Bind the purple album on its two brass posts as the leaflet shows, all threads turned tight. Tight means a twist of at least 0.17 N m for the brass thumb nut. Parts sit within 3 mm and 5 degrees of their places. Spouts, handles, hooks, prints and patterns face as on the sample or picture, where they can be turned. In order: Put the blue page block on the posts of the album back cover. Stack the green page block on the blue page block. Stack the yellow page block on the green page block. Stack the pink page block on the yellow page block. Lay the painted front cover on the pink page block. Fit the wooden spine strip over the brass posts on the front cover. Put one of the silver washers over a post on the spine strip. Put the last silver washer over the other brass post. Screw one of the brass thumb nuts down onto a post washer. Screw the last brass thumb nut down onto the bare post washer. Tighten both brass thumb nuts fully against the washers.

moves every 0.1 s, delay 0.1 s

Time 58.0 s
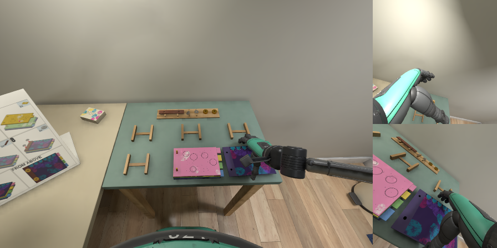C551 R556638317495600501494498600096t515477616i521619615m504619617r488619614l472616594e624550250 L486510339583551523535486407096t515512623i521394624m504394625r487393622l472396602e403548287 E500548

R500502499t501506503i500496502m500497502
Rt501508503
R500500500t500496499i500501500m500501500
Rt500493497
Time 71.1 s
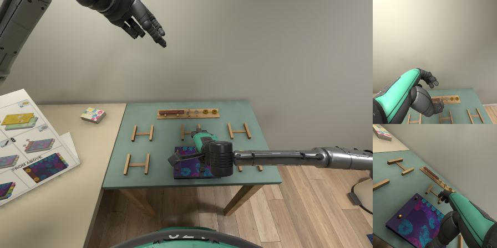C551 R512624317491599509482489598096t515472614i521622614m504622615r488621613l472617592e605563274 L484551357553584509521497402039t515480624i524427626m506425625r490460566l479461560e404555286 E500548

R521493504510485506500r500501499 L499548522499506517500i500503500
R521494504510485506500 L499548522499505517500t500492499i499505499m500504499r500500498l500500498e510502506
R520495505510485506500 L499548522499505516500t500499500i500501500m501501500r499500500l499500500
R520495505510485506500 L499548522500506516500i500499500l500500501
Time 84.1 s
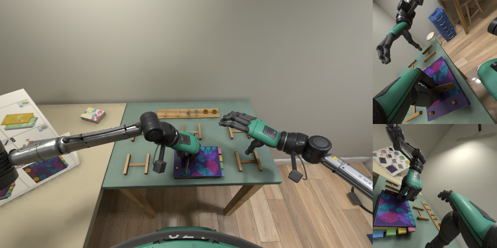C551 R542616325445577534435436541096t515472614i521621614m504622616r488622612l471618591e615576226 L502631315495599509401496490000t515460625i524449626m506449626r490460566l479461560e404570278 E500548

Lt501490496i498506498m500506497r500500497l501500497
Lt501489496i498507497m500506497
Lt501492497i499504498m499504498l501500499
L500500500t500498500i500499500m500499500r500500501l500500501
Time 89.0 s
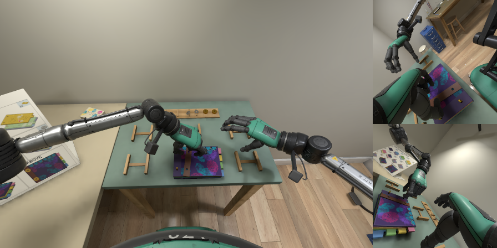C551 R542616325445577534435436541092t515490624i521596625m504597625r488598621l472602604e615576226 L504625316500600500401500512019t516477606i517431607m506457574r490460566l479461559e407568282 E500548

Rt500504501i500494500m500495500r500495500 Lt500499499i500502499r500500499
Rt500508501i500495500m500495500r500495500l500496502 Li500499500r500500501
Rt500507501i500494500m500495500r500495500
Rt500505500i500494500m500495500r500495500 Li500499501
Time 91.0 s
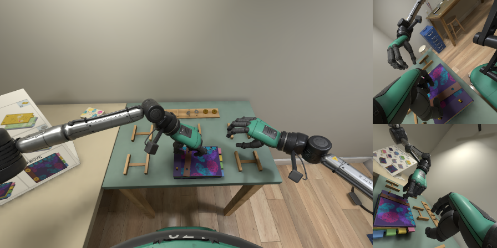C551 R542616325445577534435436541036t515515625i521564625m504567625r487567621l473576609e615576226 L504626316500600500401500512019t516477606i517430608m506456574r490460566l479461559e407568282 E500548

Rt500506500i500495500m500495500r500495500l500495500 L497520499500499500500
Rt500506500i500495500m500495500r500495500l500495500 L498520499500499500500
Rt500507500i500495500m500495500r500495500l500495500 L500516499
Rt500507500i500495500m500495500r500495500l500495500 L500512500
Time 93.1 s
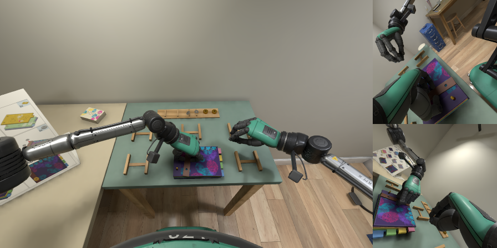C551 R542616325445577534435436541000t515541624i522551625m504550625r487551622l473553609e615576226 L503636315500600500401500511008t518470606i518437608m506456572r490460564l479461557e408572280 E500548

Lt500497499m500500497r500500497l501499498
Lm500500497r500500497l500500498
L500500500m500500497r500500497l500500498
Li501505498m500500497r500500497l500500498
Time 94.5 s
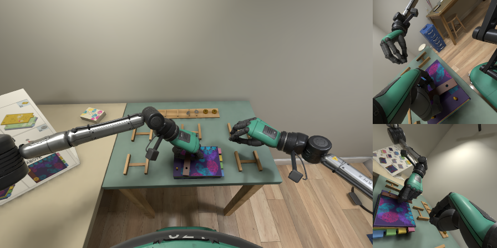C551 R542616325445577534435436541000t515541624i522551625m504550625r487551622l473553609e615576226 L501629317500600500400500509008t518470607i519438608m506456565r490458558l478459552e406569280 E500548

L468492531500494500500
L466498533500494500500
L473505525500495500500e494495498
L483508516500497500500
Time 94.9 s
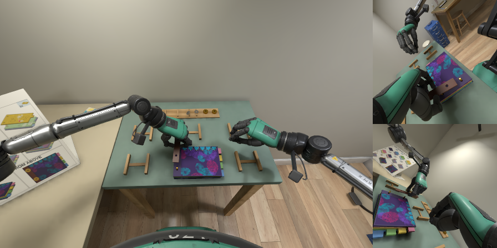C551 R542616325446577534435436541000t515541624i522551625m504550625r487551622l473553609e616576226 L489628329500600500400500501008t518470607i519438608m506456565r490458558l478459552e402566279 E500548

L493507507
hold
hold
hold
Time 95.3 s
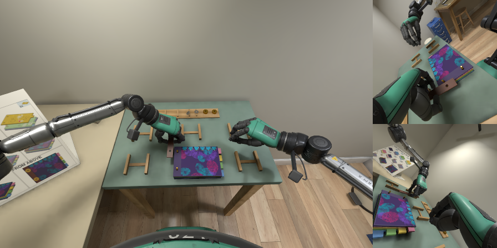C551 R542616325445577534435436541000t515541624i522551625m504550625r487551622l473553609e615577226 L487630331500600500400500500008t518470607i519438608m506456565r490458558l478459552e402567279 E500548

hold
L503498493497498500500
L506497486494497500500
L509498480493497500500
L510499478494498500500
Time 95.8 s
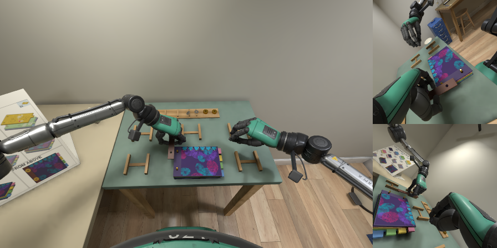C551 R542616325445577534435436541000t515541624i522551625m504550625r487551622l473553609e615577226 L488629328500600495400500498008t518470607i519438608m506456565r490458558l478459552e402567278 E500548

L510500477496499500500
L509501478
L508503482
L505505487499500500500
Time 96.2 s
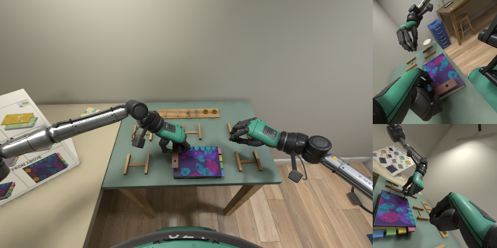C551 R542616325445577534435436541000t515541624i522551625m504550625r487551622l473553609e615577226 L492630318500600490400500496008t518470607i519438608m506456565r490458558l478459552e401568277 E500548

L503504493
hold
L500500500
hold
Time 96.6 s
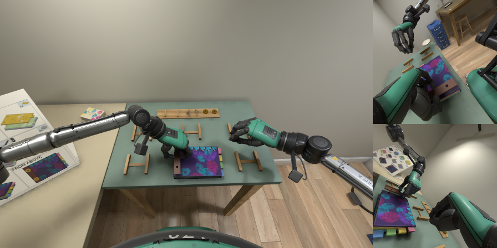C551 R542616325445577534435436541000t515541624i522551625m504550625r487551622l473553609e615577226 L493631316500599489400500496008t518470607i519438608m506456565r490458558l478459552e401568276 E500548

hold
L500501500
L500503500
L500504500
L500503500
L500503500
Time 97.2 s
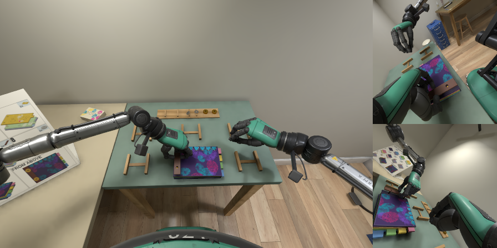C551 R542616325445577534435436541000t515541624i522551625m504550625r487551622l473553609e615577226 L493632316500599489400500496008t518470607i519438608m506456565r490458558l478459552e401569276 E500548

L500503500
L501503500499499504500
L502503500498499507500
L503502501498500506500
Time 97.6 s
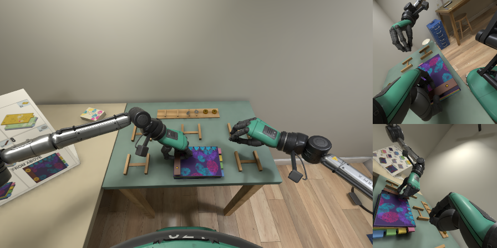C551 R542616325446577534435436541000t515541624i522551625m504550625r487551622l473553609e615576226 L493634316497599488400497496008t518470607i519438608m506456565r490458558l478459552e403569278 E500548

L501503501498501503500
L500502500500500498500
L499502498503500496500
L499502498503500496500
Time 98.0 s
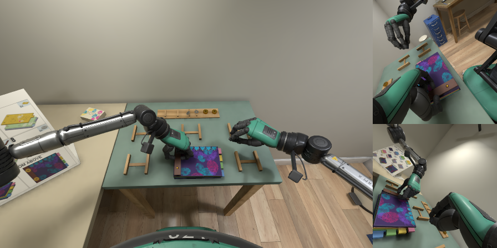C551 R542616325445577534435436541000t515541624i522551625m504550625r487551622l473553609e615577226 L494634316495599487400495496008t518471607i519438608m506456565r490458558l478459552e403569278 E500548

hold
hold
Li500504498
L500501499t500499500i500501500
L500500499t500501500i500499500
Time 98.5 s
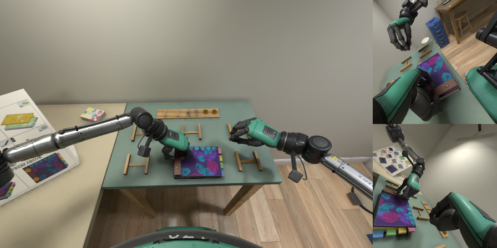C551 R542616325445577534435436541000t515541624i522551625m504550625r487551622l473553609e615577226 L493634316498599490400497496008t518470607i518438608m506456565r490458558l478459552e403569277 E500548

L500498499t500502500
L500495500t500503500i500498500e498495502
L500491500t499505500i499494500m500500503r500500502l500501502
L500490500i499493500m500501506r500500504l500500503
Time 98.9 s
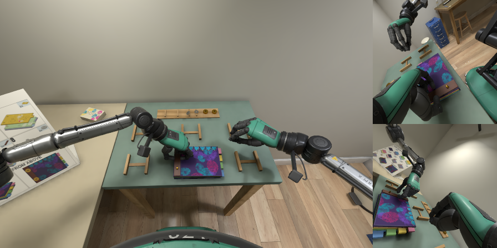C551 R542616325445577534435436541000t515541624i522551625m504550625r487551622l473553609e615576226 L493633316498599489400497496011t518473607i518436608m506456565r490458558l478459552e402568277 E500548

L500491500m500500506r500501503l500501503
L500494500m500500506r500500502
L500497500r500500502l501502503
Lr500500502l501501503
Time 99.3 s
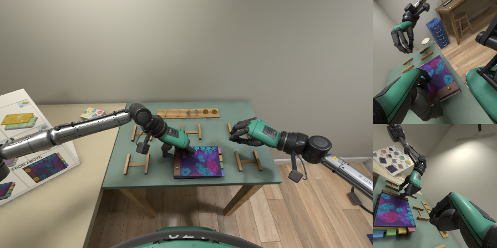C551 R542616325445577534435436541000t515541624i522551625m504550625r487551622l473553609e615576226 L494630316498599489400497496018t517476607i517430608m506456572r490459561l478460555e402567278 E500548

Lt500500499m500500501r500500502l501501503
L500498500r500500502
L500490501r500500502l500500502
L501482505500499500500i499500499r500500502
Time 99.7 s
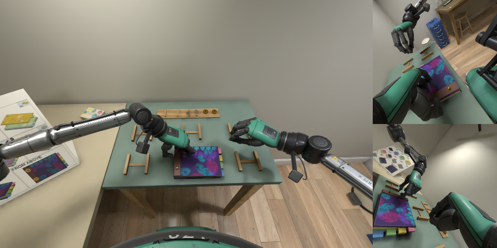C551 R542616325445577534435436541000t515541624i522551625m504550625r487551622l473553609e615576226 L494629316498599489400497496018t517476606i517430608m506456574r490459564l479461558e401567278 E500548

L505483519501494500500
L511489535502489500500r500501501
L514498546502486501500
L515504549503485501500
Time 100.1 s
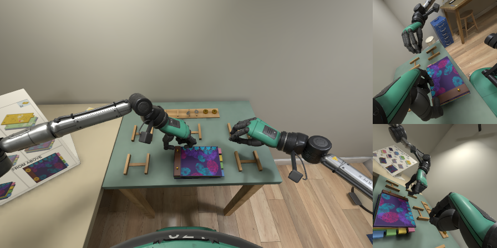C551 R542616325446577534435436541000t515541624i522551625m504550625r487551622l473553609e616576227 L496623326499600491401497486018t517476606i517430607m506456574r490459566l478461560e407566283 E500548

L515507550503484500500e527501517
L515507550504484500500e529499517
L515507551504484500500
L515507550504484500500
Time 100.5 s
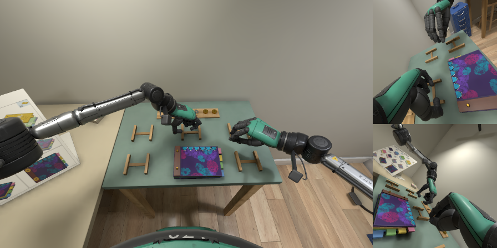C551 R542616325446577534435436541000t515541624i522551625m504550625r487551622l473553609e615576226 L503626346500600493407497464018t517476606i517430607m506456574r490460566l478461560e419566289 E500548

L515507551503484501500
L515508551503484501500
L515507550504484500500
L514507548504485500500
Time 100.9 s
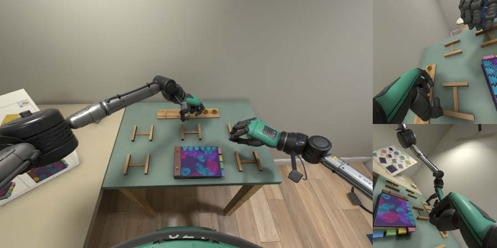C551 R542616325446577534435436541000t515541624i522551625m504550625r487551622l473553609e615576226 L509629367500600496417498444018t517476606i517430607m506456574r490460566l478461560e437566294 E500548

L511505538504488501500
L508503526503492501500
L504502514
L501501505501498500500
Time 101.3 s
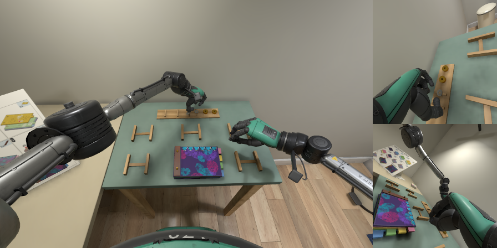C551 R542616325445577534435436541000t515541624i522551625m504550625r487551622l473553609e615576226 L513631381500600499426500433018t517476606i517430607m506456574r490460566l478461560e454562296 E500548

L500500502501499500500
hold
hold
hold
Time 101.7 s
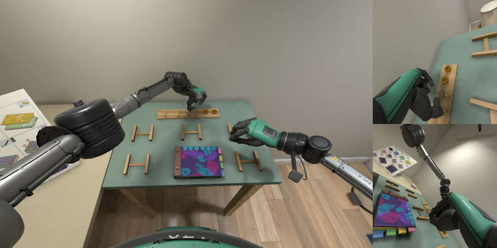C551 R542616325446577534435436541000t515541624i522551625m504550625r487551622l473553609e615577226 L514631382500600500427500432018t517476606i517430607m506456574r490460566l478461560e455562296 E500548

L500506499
L500513500
L500516501
L501515500e535492495
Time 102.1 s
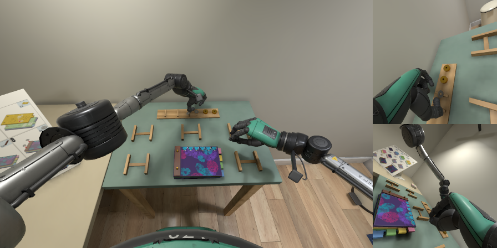C551 R542616325446577534435436541000t515541624i522551625m504550625r487551622l473553609e616577226 L514636382500600500427500432018t517476606i517430607m506456574r490460566l478461560e461562295 E500548

L500510499e528492495
L500504499e516495497
hold
hold
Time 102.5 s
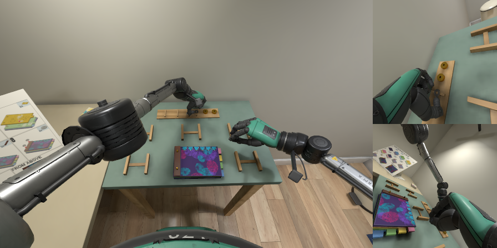C551 R542616325445577534435436541000t515541624i522551625m504550625r487551622l473553609e615576226 L514638382500600500427500432018t517476606i517430607m506456574r490460566l478461560e468560293 E500548

hold
hold
L500493501e476506505
L500487501e464506508
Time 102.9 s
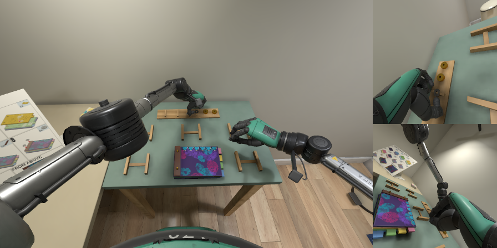C551 R542616325445577534435436541000t515541624i522551625m504550625r487551622l473553609e615576226 L514638382500600500427500432018t517476606i517430607m506456574r490460566l478461560e465561294 E500548

L499485499
L500485499500500500500
L500490500
L501495500
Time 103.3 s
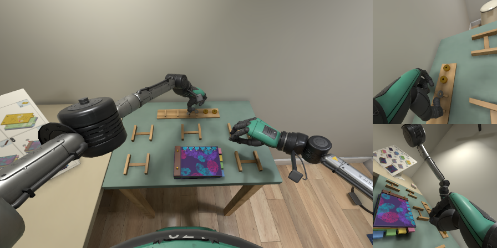C551 R542616325445577534435436541000t515541624i522551625m504550625r487551622l473553609e616576226 L514632382500600500427500432018t517476606i517430607m506456574r490460566l478461560e456561296 E500548

hold
hold
hold
R498500499 L498500500 B500499500
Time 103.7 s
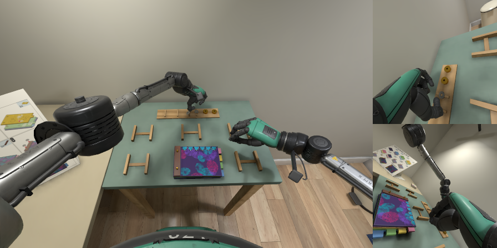C551 R542616325445577534435436541000t515541624i522551625m504550625r487551622l473553609e615576226 L514632382500600500427500432018t517476606i517430607m506456574r490460566l478461560e455561296 E500548

R495500499 L495500499 B501496500
R492500498 L492500498 B501492500
R491499498 L491500498 B502489500
R490500498 L489500498 B502488500
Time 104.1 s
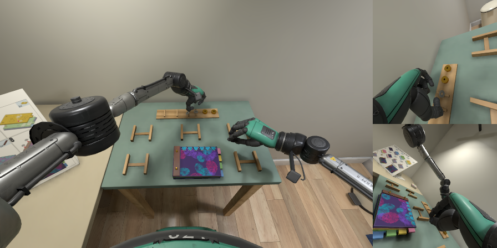C551 R539616325446577534435436541000t515541624i522551625m504550625r487551622l473553609e616577227 L511632381500600500427500432018t517476606i517430607m506456574r490460566l478461560e451561297 E500548

R488500497 L487500497 B503487500
R485500497 L485500497 B503486500
R485499497 L485500497 B503485500
R486500497 L487500497 B503486500
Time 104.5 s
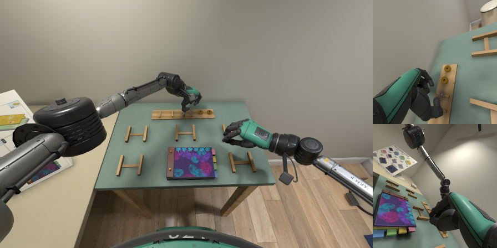C551 R533616324446577534435436541000t515541624i522551625m504550625r487551622l473553609e615577228 L505632380500600500427500432018t517476606i517430607m506456574r490460566l478461560e443562296 E500548

R489500497 L489500497 B502487500
R491500498 L490499498 B502490499
R492499498 L492499498 B501493500
L495499499 B501496500
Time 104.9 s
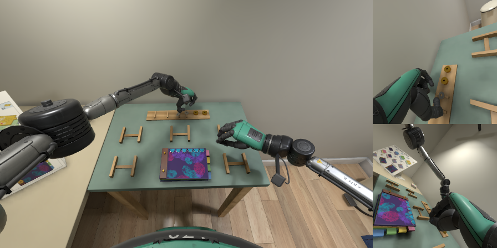C551 R529616323445577534435436541000t515541624i522551625m504550625r487551622l473553609e615577229 L501632379500600500427500432018t517476606i517430607m506456574r490460566l478461560e438563296 E500548

hold
R499500500
hold
hold
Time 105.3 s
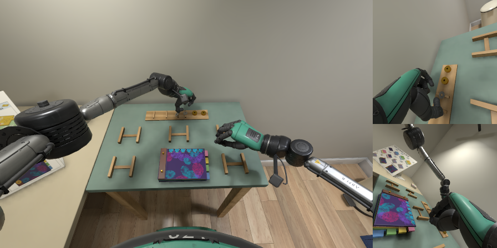C551 R529616323445577534435436541000t515541624i522551625m504550625r487551622l473553609e615577230 L501632379500600500427500432018t517476606i517430607m506456574r490460566l478461560e438563296 E500548

hold
L499506500
L499512499
L499516499
L500515500
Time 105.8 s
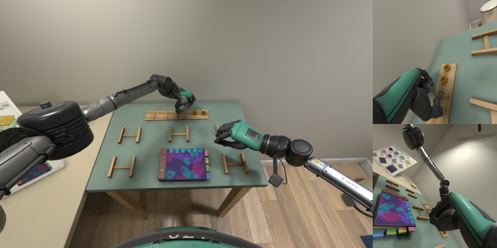C551 R529616323445577534435436541000t515541624i522551625m504550625r487551622l473553609e615577229 L500636379500600500427500432018t517476606i517430607m506456574r490460566l478461560e439564295 E500548

L500513500
L500509500
L500504500
hold
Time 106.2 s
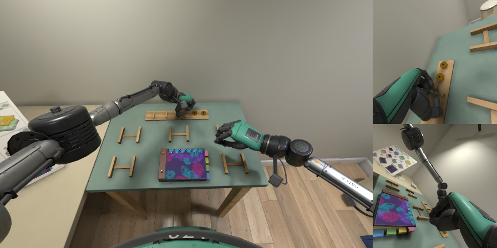C551 R529616323445577534435436541000t515541624i522551625m504550625r487551622l473553609e615577229 L500640379500600500427500432018t517476606i517430607m506456574r490460566l478461560e442566295 E500548

hold
L499500499t500498500i500502500
L499500498t501495500i501505500
hold
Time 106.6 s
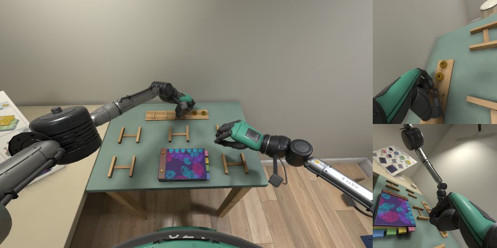C551 R529616323445577534435436541000t515541624i522551625m504550625r487551622l473553609e615577229 L500640379500600500427500432015t517474606i517432607m506456574r490460566l478461560e441566295 E500548

Li500505500
Li500504500
Lt500499500i500504500
Lt500498500i501505500
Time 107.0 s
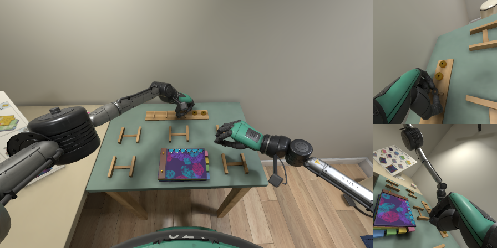C551 R529616323445577534435436541000t515541624i522551625m504550625r487551622l473553609e615577230 L500640379500600500427500432009t518471606i518437607m507456574r490460566l478461560e441566295 E500548

Lt500497500i501505500
Lt500498500i500500501
Lt500498499i500501499r500500499l501500499
L500500500t500497498i500503498m500500497r500500497l501500497
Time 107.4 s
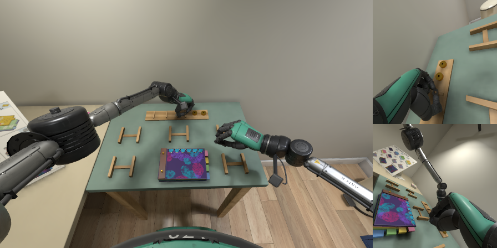C551 R529616323445577534435436540000t515541624i522551625m504550625r487551622l473553609e615577230 L500640379500600500427500432007t517470606i518439608m507456574r490460566l478461559e441566295 E500548

L500497500
L500493500t500497499i501505498m500500497r500500497
L500485500m500500497r500500497l501500497
L499478498m500500497
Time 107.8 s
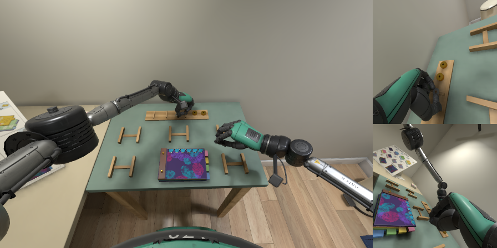C551 R529616323445577534435436541000t515541624i522551625m504550625r487551622l473553609e615577229 L500637379500600500427500432005t518468606i518440607m507456570r490460562l479461556e439565295 E500548

L494473489m500500497r500500497
L489476476t500497498m500500497l500499498
L482485462e446492488
L478494451499501499500m500500497r500499498e444495482
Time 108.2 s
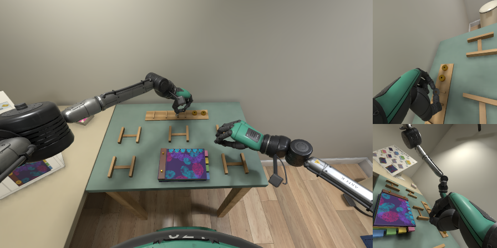C551 R529616323445577534435436541000t515541624i522551625m504550625r487551622l473553609e615577229 L495628368499600501427500432005t518468607i518440607m507456566r490460559l479460553e423562293 E500548

L476500446e447497476
L477502446m500499498r500499499l500499499
L477501447
L477501446
